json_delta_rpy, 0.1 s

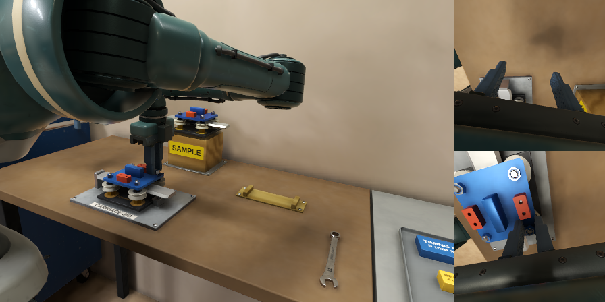R 346 -48 82, -1 0 -100, 100 0 -1, 18. L 387 201 152, 0 0 -100, 97 -26 0, 70. Base. Camera -208 -482 365, 87 38 -32, 41 -91 6

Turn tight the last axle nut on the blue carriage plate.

{"right": {"position": {"x": -0.5, "y": -9.6, "z": 0.2}}}
